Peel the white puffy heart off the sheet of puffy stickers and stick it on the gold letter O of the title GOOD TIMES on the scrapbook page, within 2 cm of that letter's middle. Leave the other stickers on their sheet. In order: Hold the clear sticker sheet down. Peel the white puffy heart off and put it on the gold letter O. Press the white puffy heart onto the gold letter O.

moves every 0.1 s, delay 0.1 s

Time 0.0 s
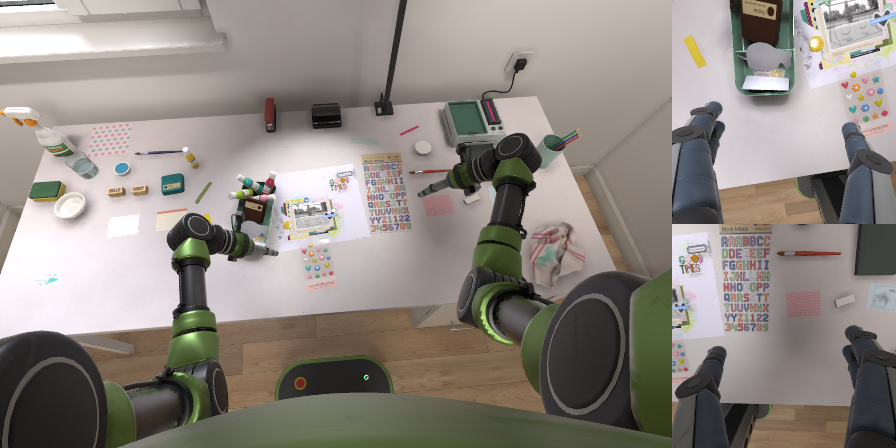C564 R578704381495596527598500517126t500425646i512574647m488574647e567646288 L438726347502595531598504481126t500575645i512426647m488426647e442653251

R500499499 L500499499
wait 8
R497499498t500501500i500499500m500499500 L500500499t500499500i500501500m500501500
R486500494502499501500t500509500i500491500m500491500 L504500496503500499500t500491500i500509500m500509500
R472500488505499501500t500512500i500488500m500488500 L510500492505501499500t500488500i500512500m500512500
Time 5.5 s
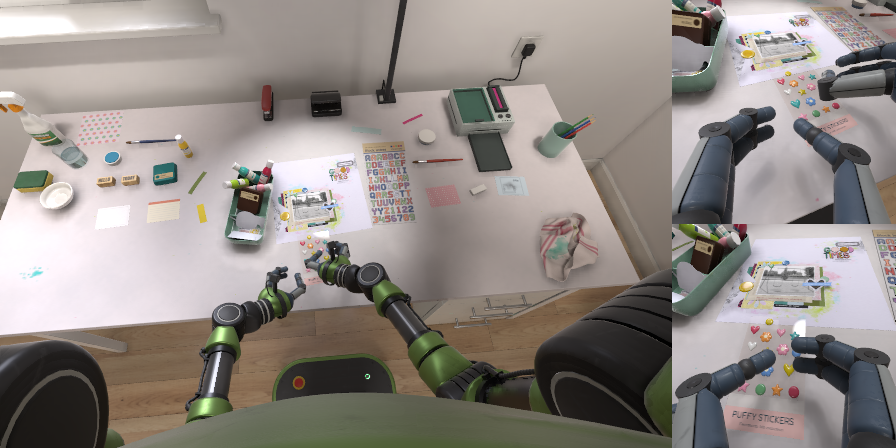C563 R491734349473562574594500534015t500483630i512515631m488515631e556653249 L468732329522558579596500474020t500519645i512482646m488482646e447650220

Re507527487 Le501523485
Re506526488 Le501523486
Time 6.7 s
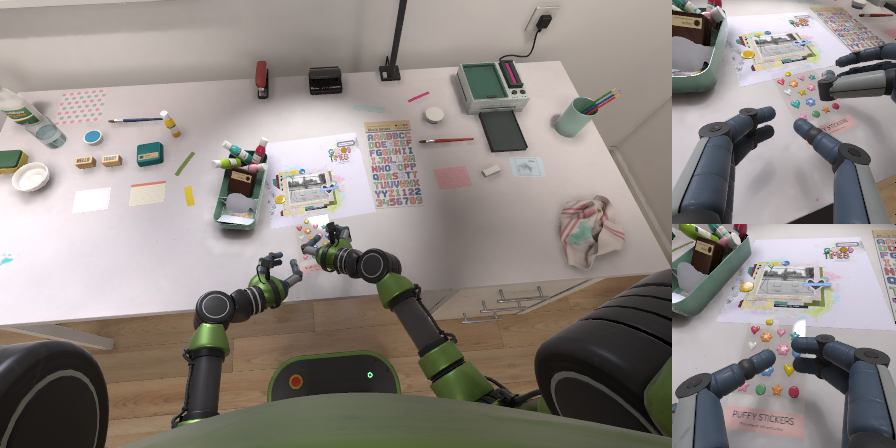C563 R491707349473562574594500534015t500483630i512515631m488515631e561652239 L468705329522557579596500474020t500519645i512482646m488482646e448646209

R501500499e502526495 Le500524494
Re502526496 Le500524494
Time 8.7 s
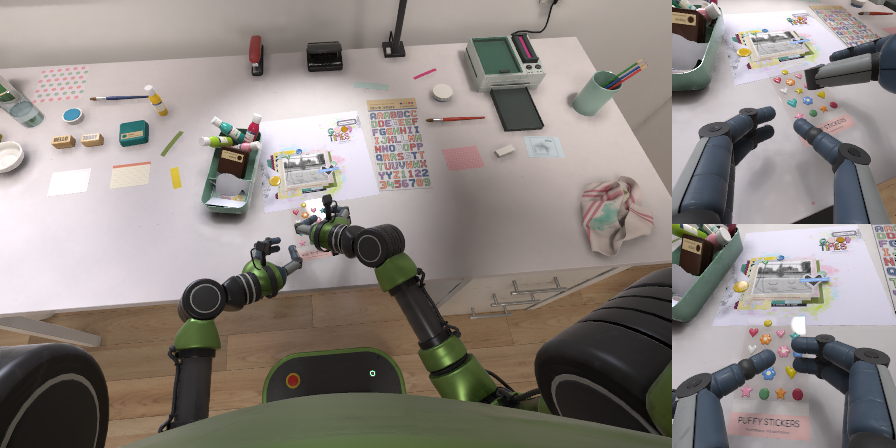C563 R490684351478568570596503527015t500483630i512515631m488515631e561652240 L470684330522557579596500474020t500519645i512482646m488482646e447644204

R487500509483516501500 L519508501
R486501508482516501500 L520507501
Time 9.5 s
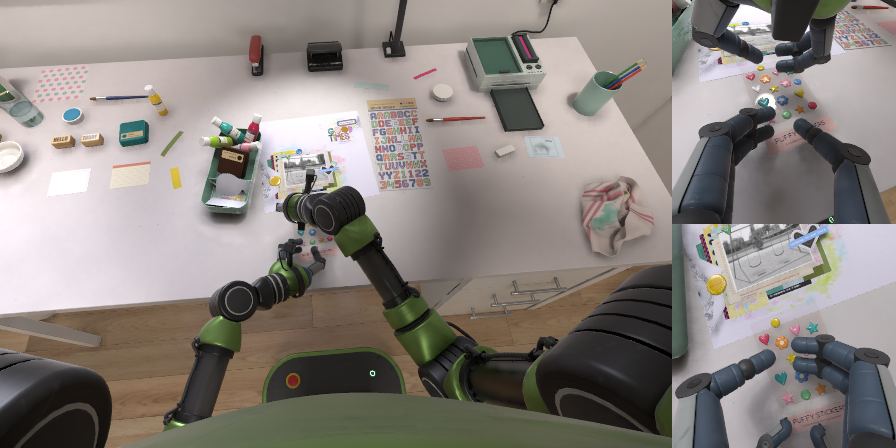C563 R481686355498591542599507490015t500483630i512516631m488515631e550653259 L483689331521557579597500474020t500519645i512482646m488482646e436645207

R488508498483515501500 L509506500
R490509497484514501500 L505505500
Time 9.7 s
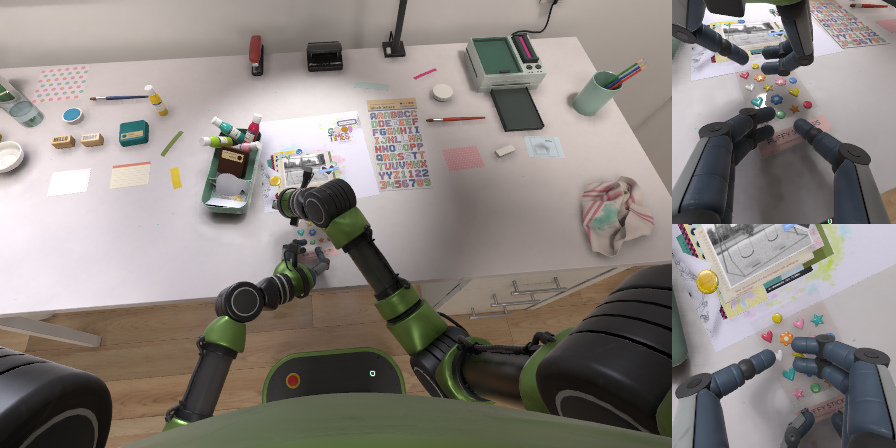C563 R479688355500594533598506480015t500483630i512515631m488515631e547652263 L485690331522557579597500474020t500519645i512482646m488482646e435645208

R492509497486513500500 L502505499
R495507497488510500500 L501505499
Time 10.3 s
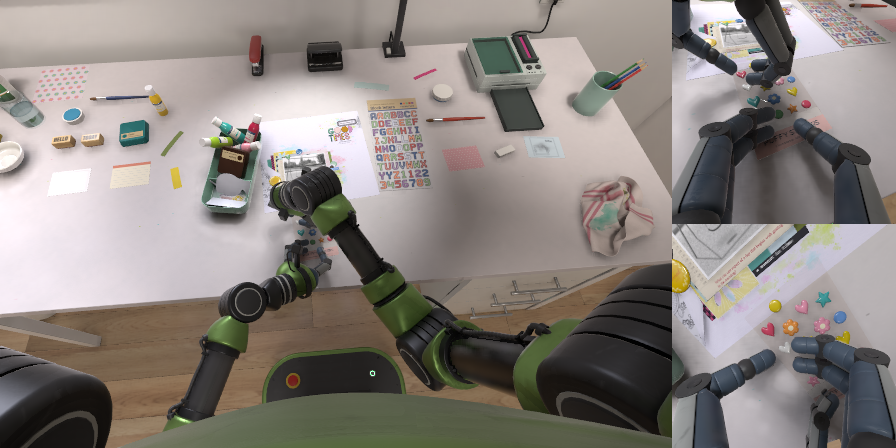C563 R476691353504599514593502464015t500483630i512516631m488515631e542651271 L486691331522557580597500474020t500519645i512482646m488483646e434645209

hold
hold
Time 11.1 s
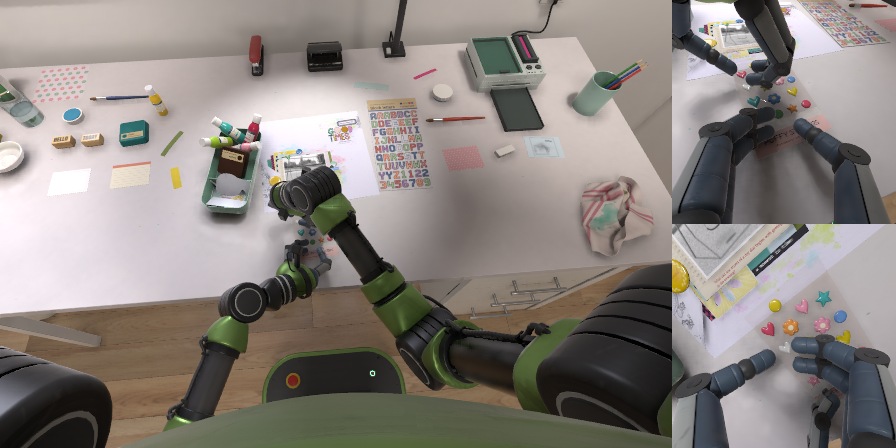C563 R476691353504599514593501463015t500483630i512515631m488515631e541651271 L486691331521557580596500474019t500519645i512482646m488483646e434645209

R501507500
R501509500
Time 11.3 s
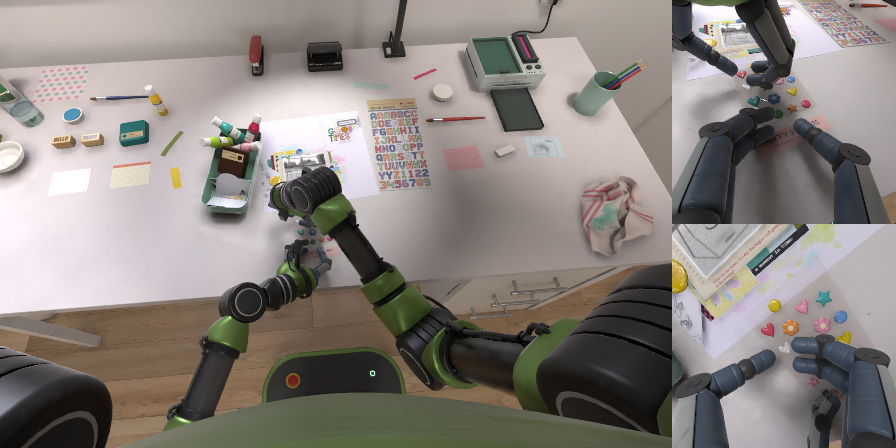C563 R476692353504599514593501463015t500483630i512516631m488515631e542651271 L486691331521557580597500474019t500519645i512482646m488483646e434645210

R501510500
R501510500 Lm500497502
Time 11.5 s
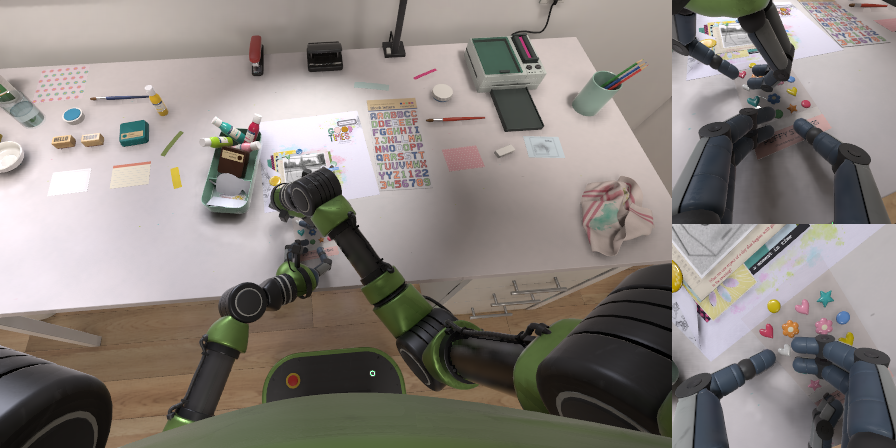C563 R476694354504599514593501463015t500483630i512516631m488515631e542651271 L486691331521557580597500474020t500519645i512482646m488483646e434645210

R501508500
R500506500
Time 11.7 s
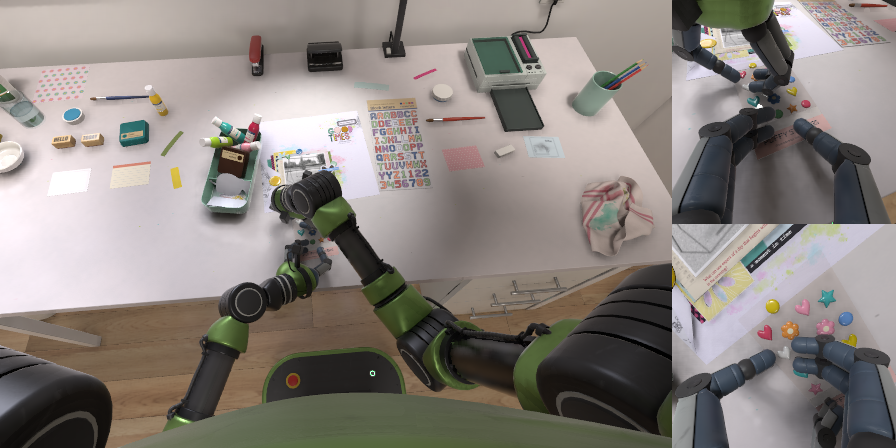C563 R477695354504599514593501463015t500483630i512515631m488515631e542651271 L486691331521557580597500474020t500519645i512482646m488483646e434645210

R500504500
Lm500496502
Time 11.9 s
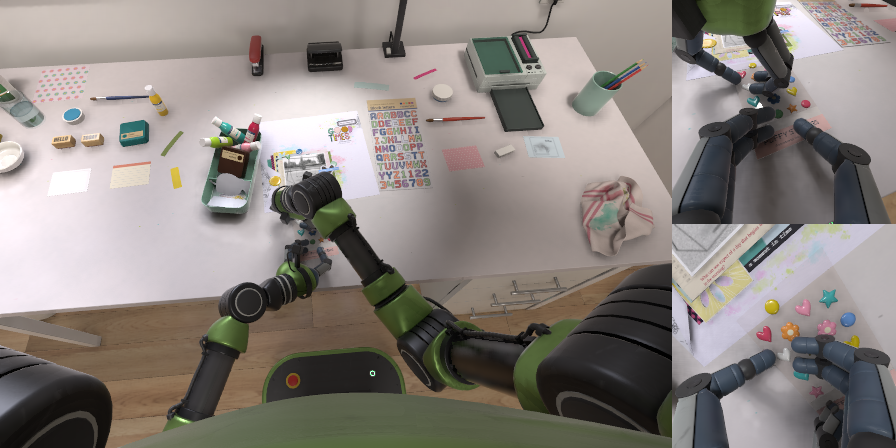C563 R477696354504599514593502463015t500483629i512515631m488515630e542651271 L486691331521557580597500474020t500519645i512482646m488482647e434645210

hold
Rt500505500i500495500m500496500
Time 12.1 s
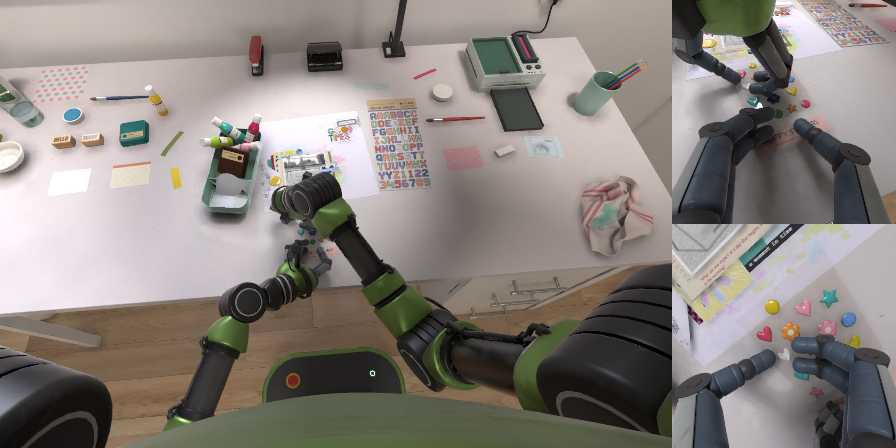C563 R476696354504599514593502463015t500483629i512516631m488515630e542651271 L486691331521557580597500474020t500519645i512482646m488482647e434645210

hold
Ri500495500m500496501
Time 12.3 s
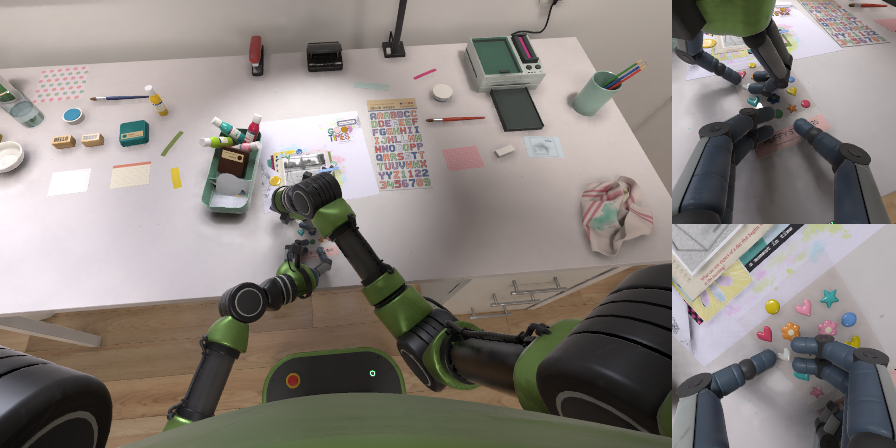C563 R476696354504599514593502463012t500485629i512514631m488514630e542651271 L486691331521557580597500474020t500519645i512482646m488482647e434645210

Rt500504501i500495500m500496501
Rt500504501i500495500m500501501
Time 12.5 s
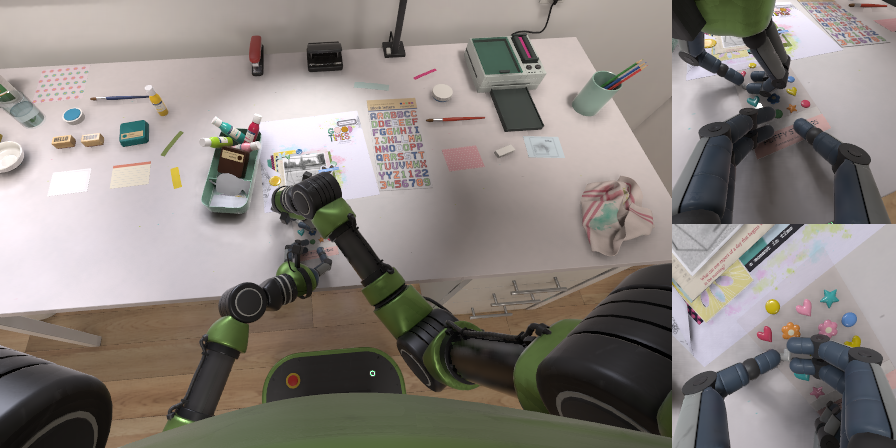C563 R476696354504599514593502463006t500488629i512511631m488512630e542651271 L486691331521557580597500474020t500519645i512482646m488482647e434645210

Rt500504501i500495500
Rt500500499i500500499m500499500
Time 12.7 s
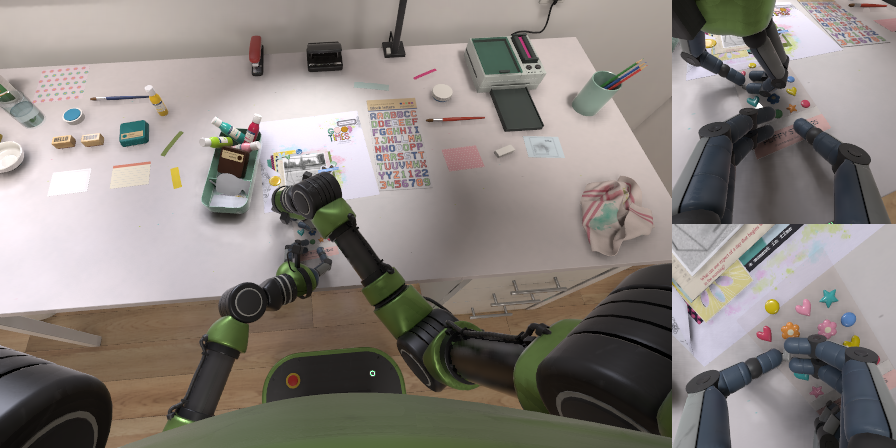C563 R476696354504599514593502463003t500490630i512508631m488512631e542651271 L486691331521557580597500474020t500519645i512482646m488482647e434645210

Rt500501499i500500499m500497499
Ri500500499m500496499
R501500499t500502499
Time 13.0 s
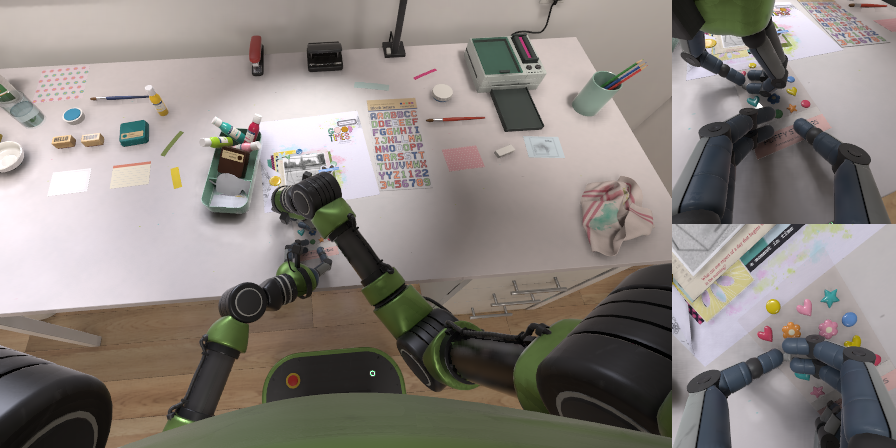C563 R476696354504599514593502463003t500490629i512507630m488512630e542651271 L486691331521557580596500474020t500519645i512482646m488482647e434645210

R501497499
R501495499
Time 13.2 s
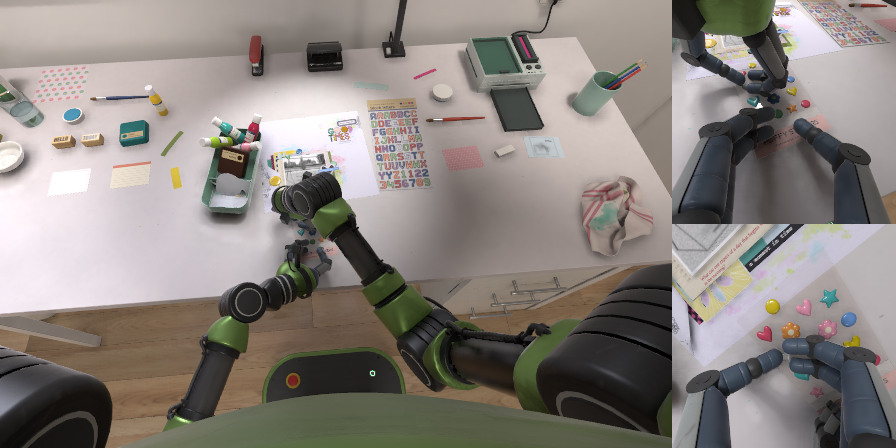C563 R476696354504599514593502463002t500490629i512507630m488512630e542651271 L486691331521557580597500474020t500519645i512482646m488482647e434645210

R500493500
R500491500 Lm500495501
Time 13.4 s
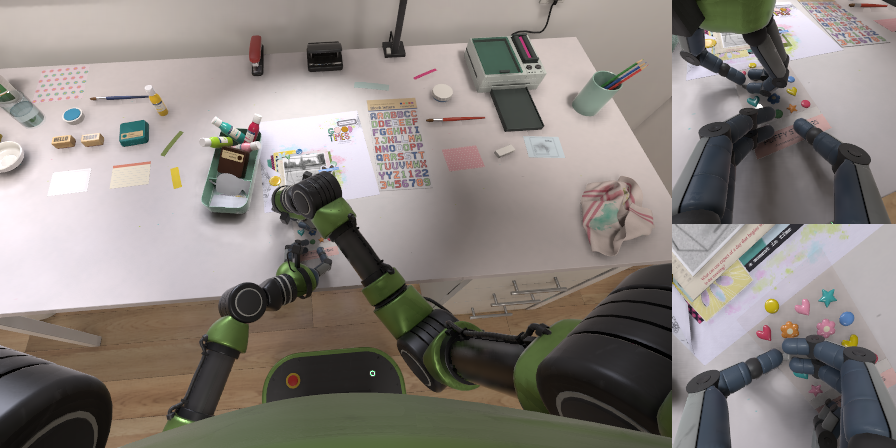C563 R477695353504599514593501463002t500490629i512507630m488512631e542651271 L486691331521557580597500474020t500519645i512482646m488482647e434645209

R500488500 L500505499499500500500
R500485500
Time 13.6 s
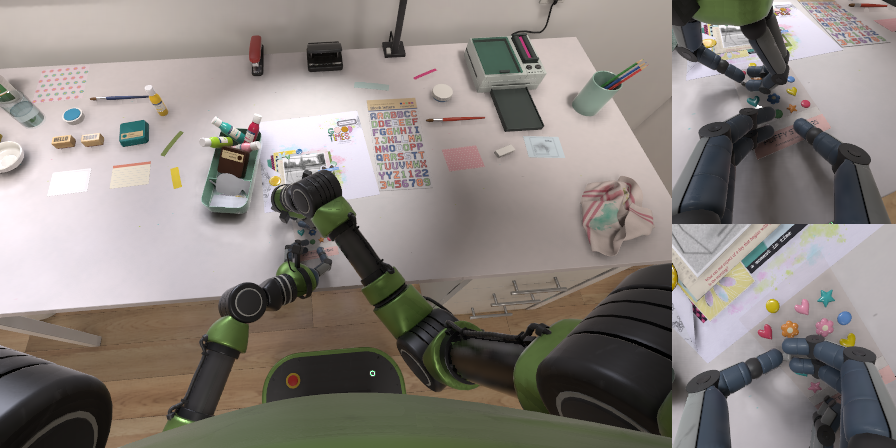C563 R476694353504599514593502463002t500490629i512507630m488512631e542651271 L486691331521557580597500474020t500519645i512482646m488482646e434645209

R500485500
R500489500
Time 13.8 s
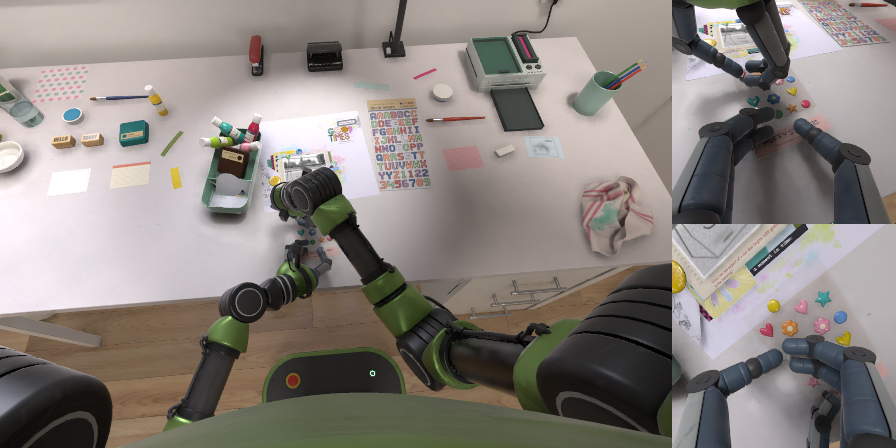C563 R476692353504599514593502463002t500490629i512507630m488512631e542651271 L486691331521557580596501474020t500519645i512482646m488482646e434645209

Lm500495502
hold
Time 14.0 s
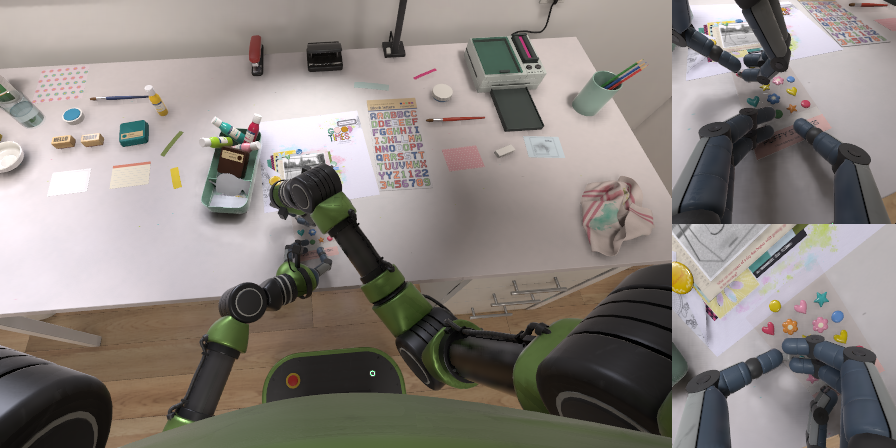C563 R476690353504599514593502463002t500490629i512507630m488512631e541651271 L486691331521557580596501474020t500519645i512482646m488482646e434645209

hold
R501499502 Lm500495503
R506495511502498500500
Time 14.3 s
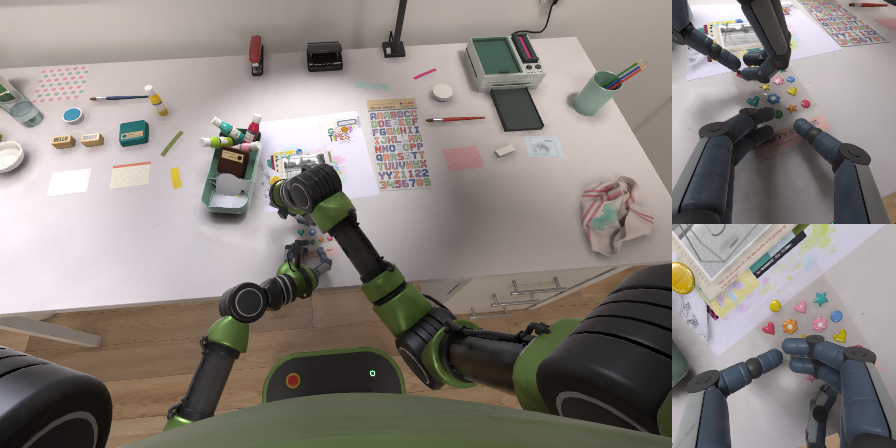C563 R476689353504599514593502463002t500490629i512507630m488512631e541651271 L486691331521557580596501474020t500519645i512482646m488482646e434645209

R511490523505497499500
R517487537508495498500
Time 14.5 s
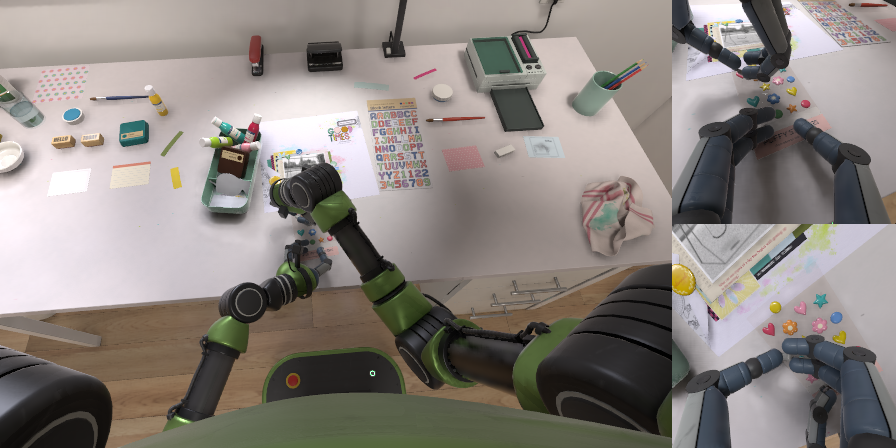C563 R477689354504599515593502464002t500490629i512507630m488512631e541651272 L486691331521557580596501474020t500519645i512482646m488482646e434645209

R522487548510494497500
R525489555512493497500
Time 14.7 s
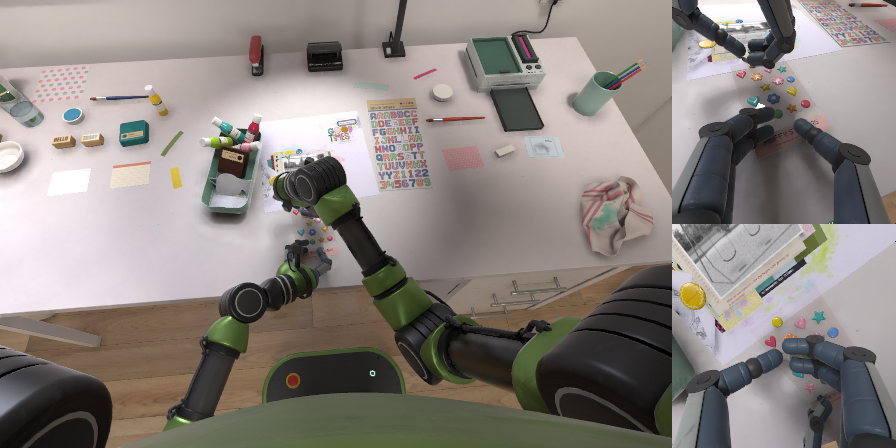C563 R479687360504598518594502466002t500490629i512507630m488512631e541650274 L486691331521557580596501474020t500519645i512482646m488482647e434645210

R526492557512493497500
R527494558513493497500
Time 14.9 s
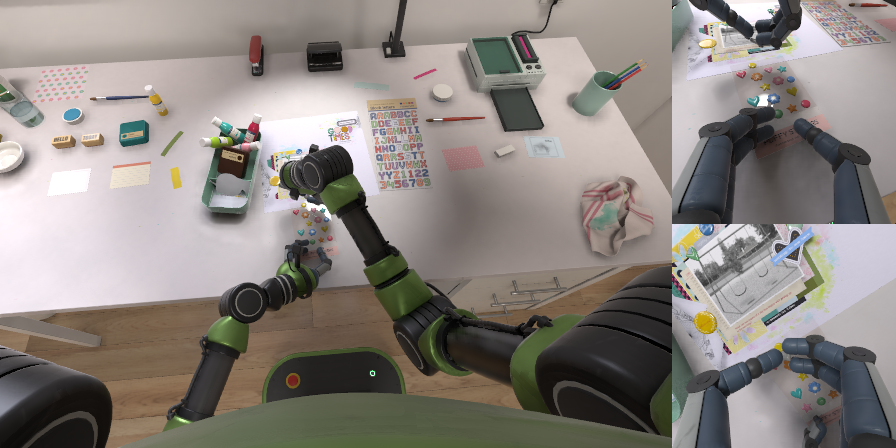C563 R483685368505597524595502470002t500490629i512507630m488512631e540649277 L486691331521557580597501474020t500519645i512482646m488482647e434645209

R527496558513493497500
R527498558513493496500
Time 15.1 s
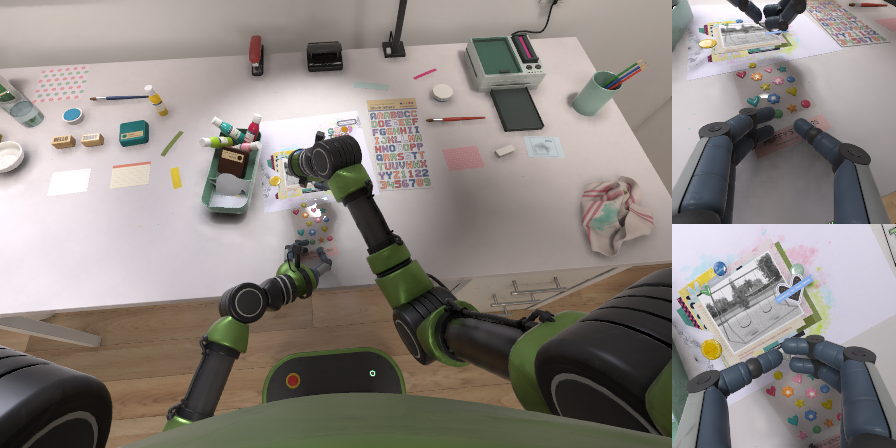C563 R487684378506595531597503474002t500490629i512507630m488512631e540648281 L486691331521557580597501474020t500519645i512482646m488482647e434645209

R527500559513493496500
R527503559513493496500
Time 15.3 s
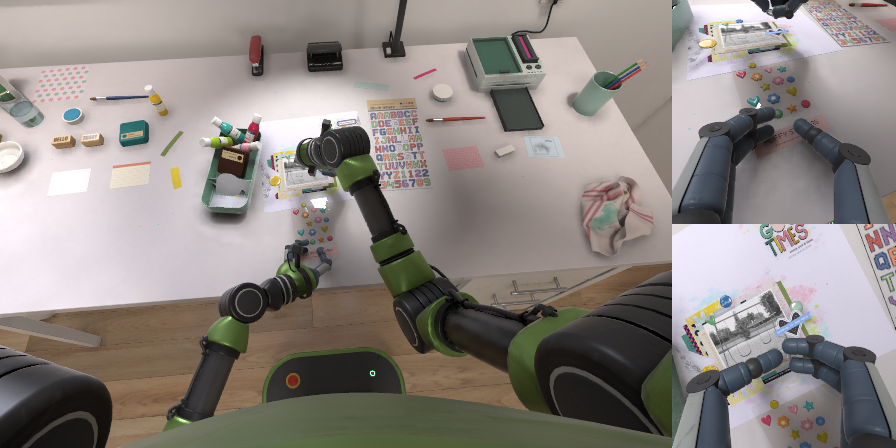C563 R492684388506592538598503478002t500490629i512507630m488512631e540647285 L486691331521557580597501474020t500519645i512482646m488482647e434645209

R527505558512493497500
R525507554512493497500 Lm500494502
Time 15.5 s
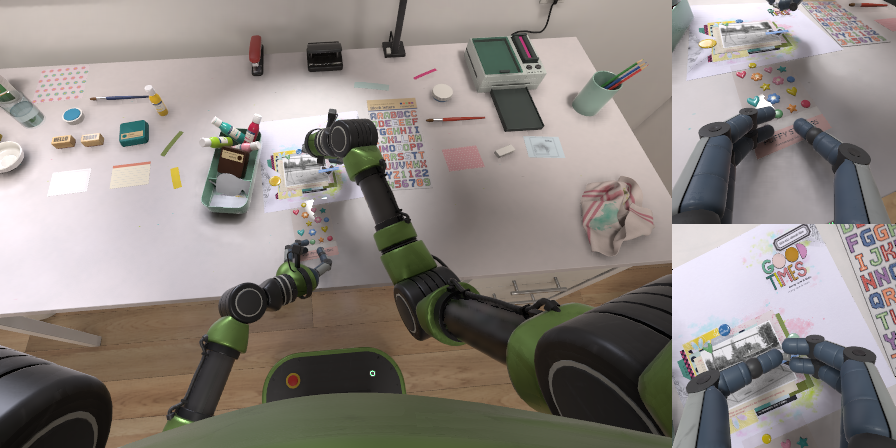C563 R497684400506588546599502483002t500490629i512507630m488512631e541644292 L486691331521557580597501474020t500519645i512482646m488482647e434645209

R523508548511494498500
R519509538509495498500m500496498
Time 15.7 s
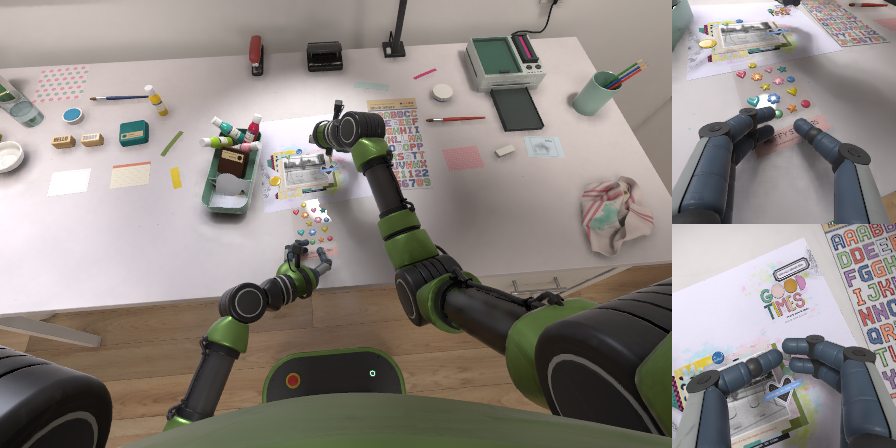C563 R500685407506586551599501486002t500490629i512507630m488512631e541643295 L486691331521557580597501474020t500519645i512482646m488482647e434645209

R514508529507496498500
R509505518
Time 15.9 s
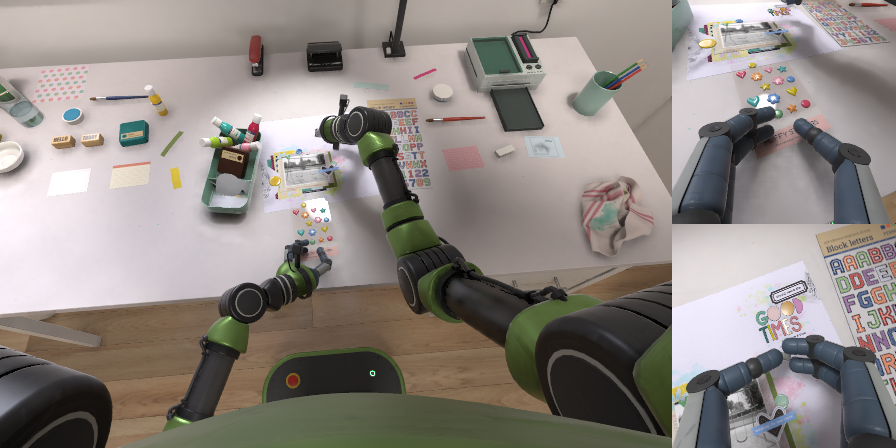C563 R503687414505583555599501490002t500490629i512507630m488512631e541641298 L486691331521557580597501474020t500519645i512482646m488482647e434645209

Rt500501499m500497498
hold
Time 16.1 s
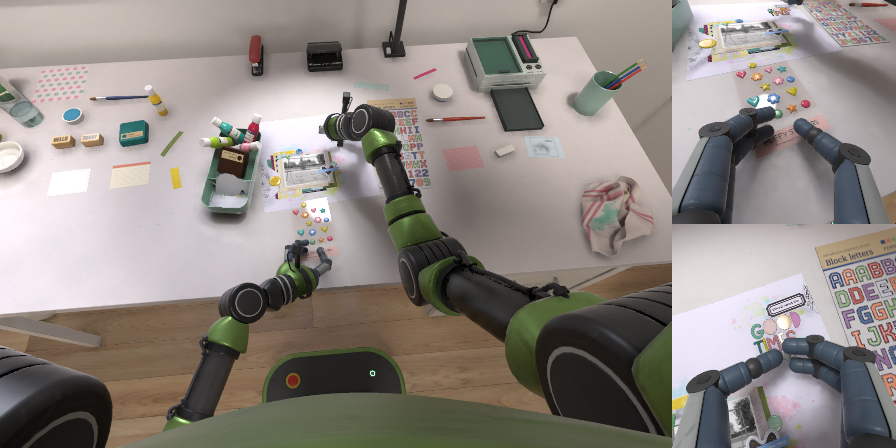C563 R505688418505581558600500491002t500490629i512507630m488512631e542640301 L486691331521557580597501474020t500519645i512482646m488482647e434645209

hold
hold
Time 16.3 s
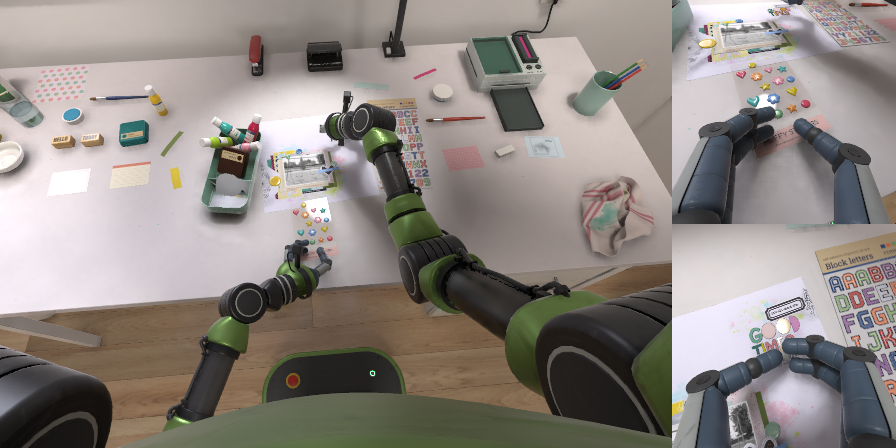C563 R506688419505581558600499492002t500490629i512507630m488512630e542639301 L486691331521557580597501474020t500519645i512482646m488482647e434645209

R500501506
R500503513
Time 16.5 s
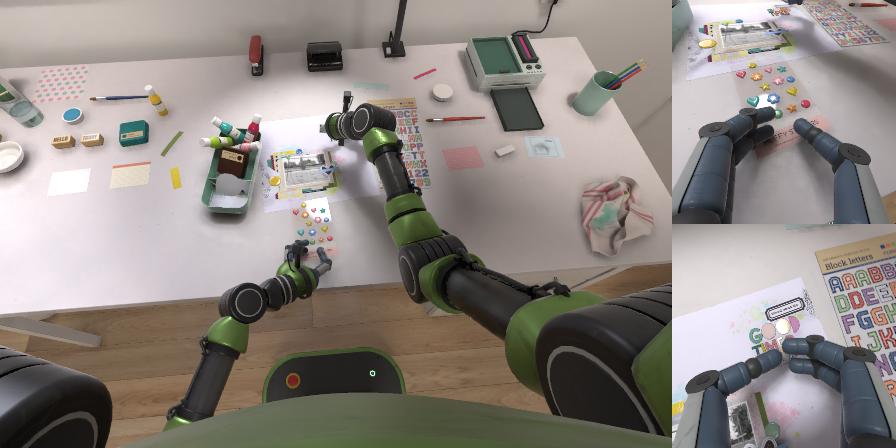C563 R506688419505581558600500492002t500490629i512507630m488511630e542639301 L486691331521557580597501474020t500519645i512482646m488482647e434645209

R500506521 Lm500494502
R501509525
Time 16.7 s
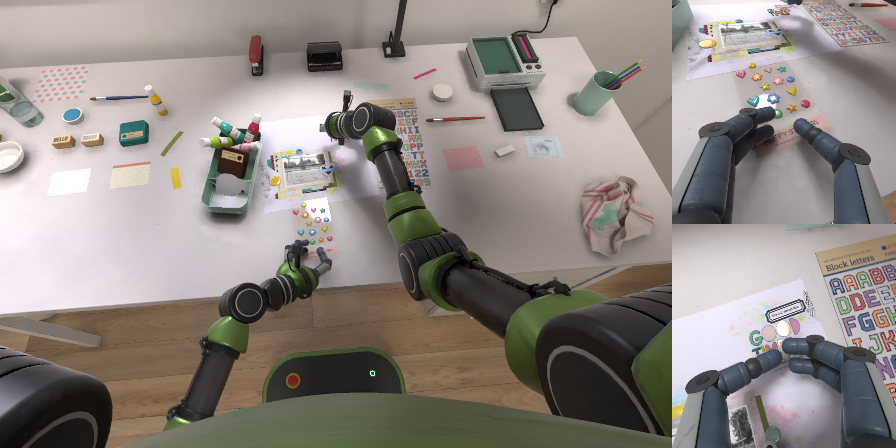C563 R506689422505581559600500492002t500490629i512507630m488511630e541637305 L486691331521557580597501474020t500519645i512482646m488482647e434645209

R501511522
R500512515
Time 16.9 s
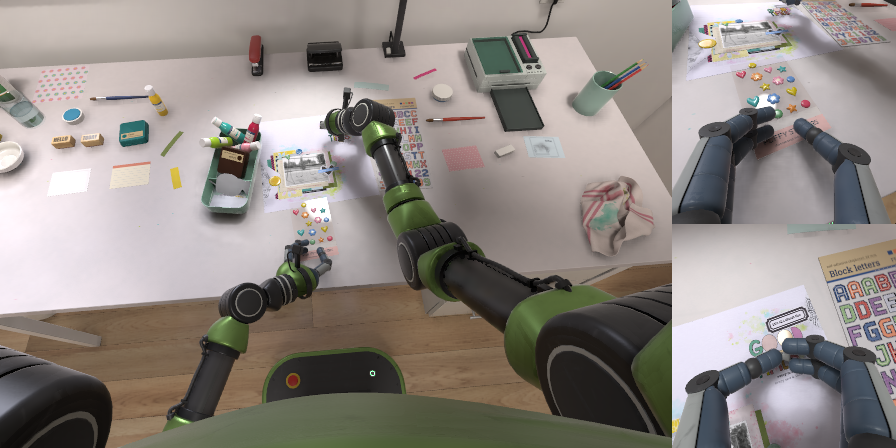C563 R506690425505581559600499492002t500490629i512507630m488511630e541635307 L486691331521557580597501474020t500519645i512482646m488482646e434645209

R500511508 L500505499
R500508503t500501500m500498500
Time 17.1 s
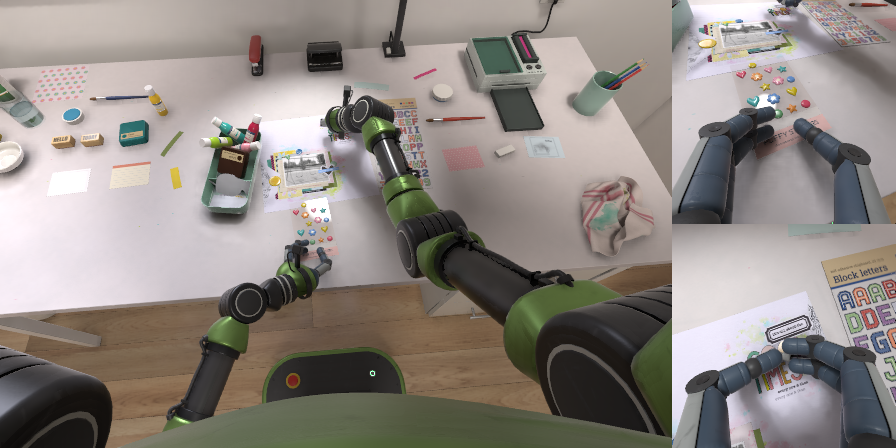C563 R506692428505581558600499492002t500490629i512507630m488511630e540633311 L486691331521557580597501474020t500519645i512482646m488482646e434645209

R500505501m500499500
Rt500499500i500501500m500501500
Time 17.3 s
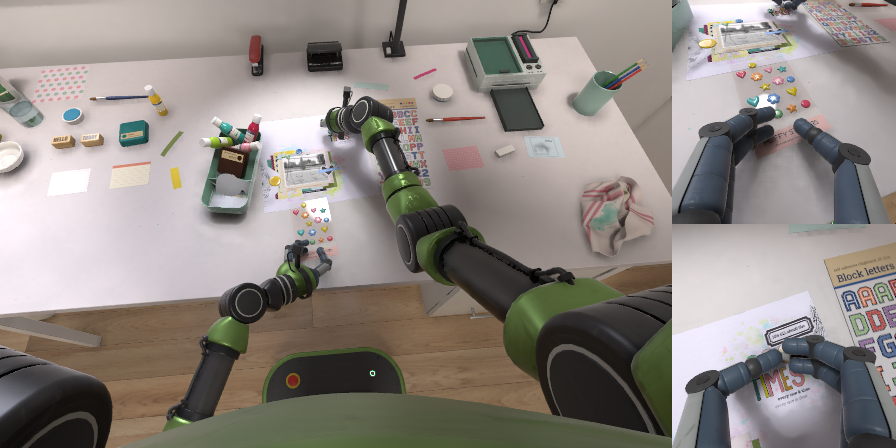C563 R506694429505581558600499492002t500490629i512507630m488511630e540632312 L486691331521557580597501474020t500519645i512482646m488482646e434645209

Rt500498500i500503500m500503500
Rt500496500i500504500m500504500
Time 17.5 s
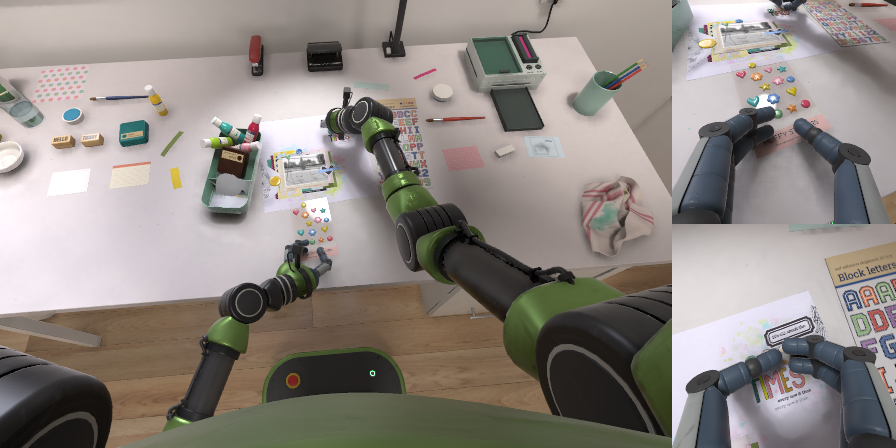C563 R506694429505581558600499492003t500490630i512507630m488511630e540631313 L486691331521557580597501474020t500519645i512482646m488482646e434645209

Rt500496500i500504500m500504500
Rm500503500
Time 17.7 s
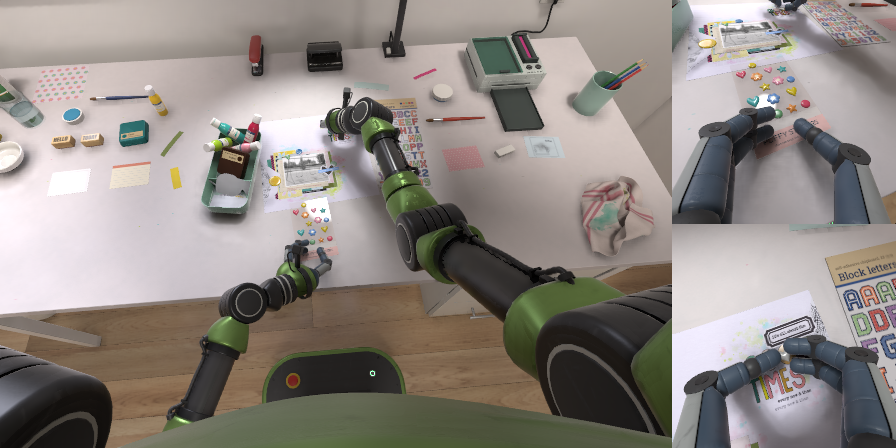C563 R506694429505581558600499492006t500488630i512509630m488513630e540631313 L486691331521557580597501474020t500519645i512482646m488482646e434645209

hold
hold
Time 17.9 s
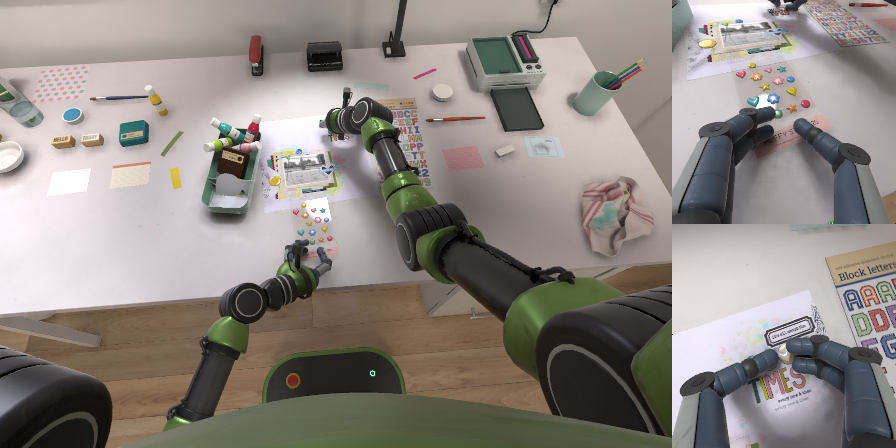C563 R506694429505581558600500492010t500486630i512511630m488515630e540631313 L486691331521557580597501474020t500519645i512482646m488482646e434645209

hold
R500495500
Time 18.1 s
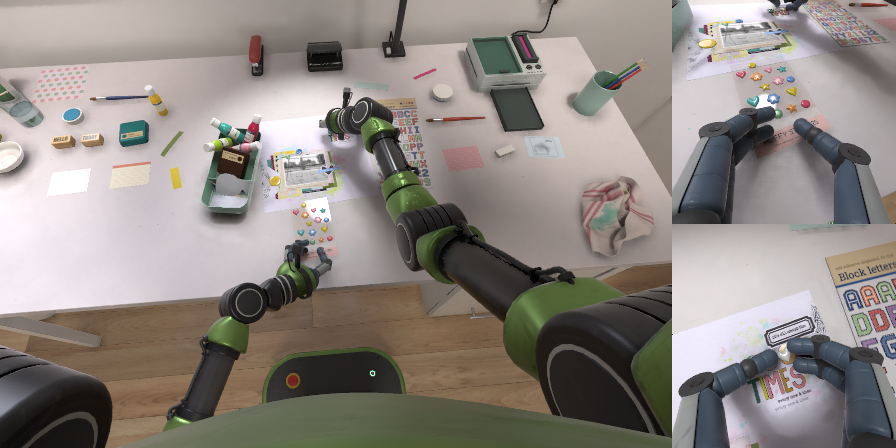C563 R506694429505581558600500492011t500485629i512511630m488516630e540631313 L486691331521557580597501474020t500519645i512482646m488482646e434645209

R498491501i500502500m500499500
R493491506i500503500m500498500 Lm500494503
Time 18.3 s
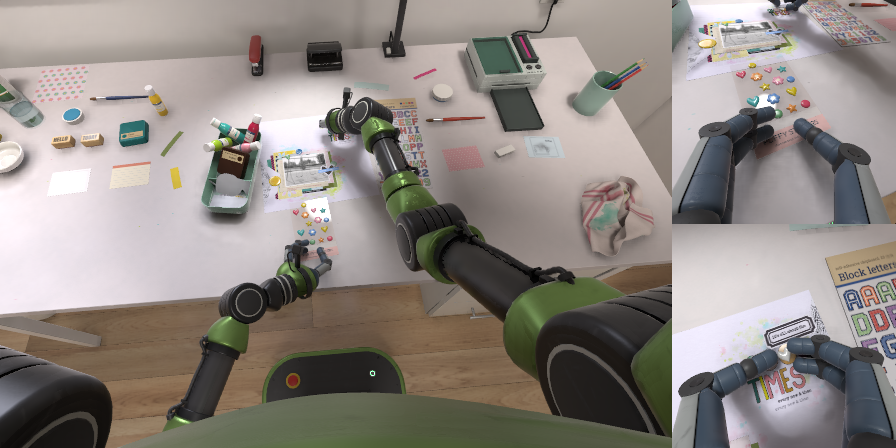C563 R506694429505581558600500492012t500485629i512511630m488516630e540631313 L486691331521557580597501474020t500519645i512482646m488482646e434645209

R489495509i500503501
R490500509500499500500
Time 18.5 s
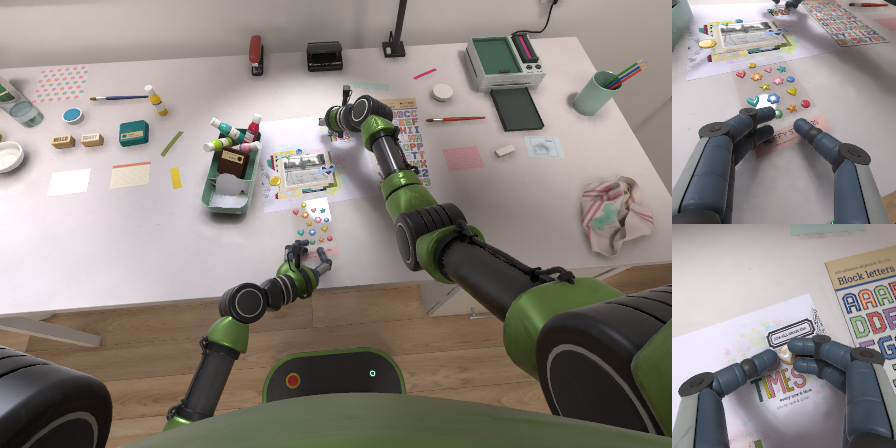C563 R505692430505581559600500492012t500485629i512513630m488515630e540631313 L486691331521557580597501474020t500519645i512482646m488482646e434645209

R494504506t500499500
R498507502
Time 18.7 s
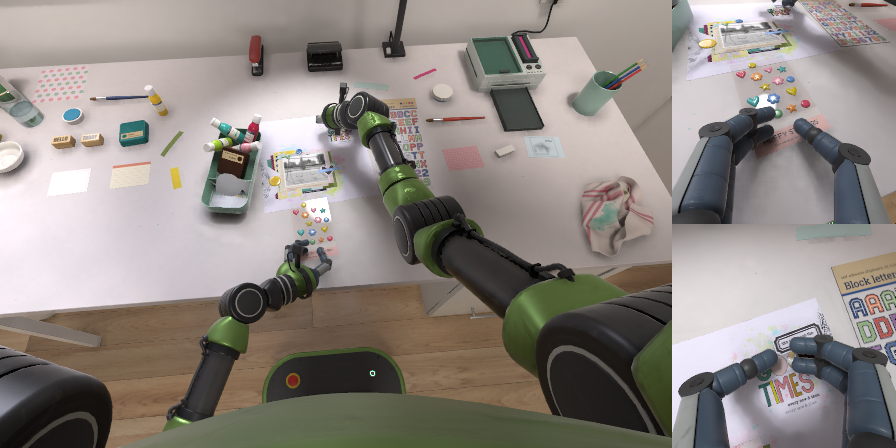C563 R503692431505581559600499492012t500485629i512514630m488514630e538629316 L486691331521557580597501474020t500519645i512482646m488482647e434645209

R500506500
hold
